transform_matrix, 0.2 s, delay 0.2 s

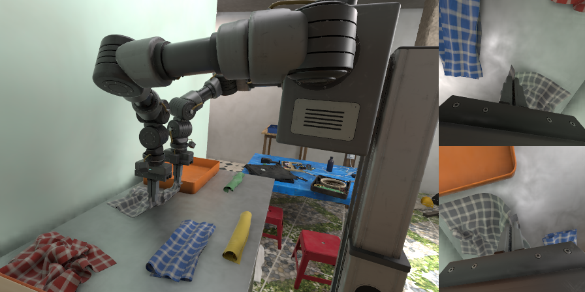R 548 -66 102, 0 0 -100, -99 -14 0, 2. L 522 110 99, 1 -1 -100, 99 14 1, 2. Base. Camera 34 686 452, 40 -89 -21, -90 -43 8
right matrix: 0.140 -0.990 0.000 0.548 -0.990 -0.140 0.002 -0.066 -0.002 0.000 -1.000 0.102; gripper: 0.002
left matrix: -0.143 0.990 0.008 0.522 0.990 0.143 -0.006 0.110 -0.007 0.007 -1.000 0.099; gripper: 0.002
base: 0.000 0.000 0.000

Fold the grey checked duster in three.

right matrix: 0.139 -0.990 -0.002 0.551 -0.990 -0.139 0.002 -0.073 -0.002 0.002 -1.000 0.154; gripper: 0.000
left matrix: -0.142 0.990 0.005 0.523 0.990 0.142 -0.006 0.118 -0.007 0.005 -1.000 0.153; gripper: 0.000
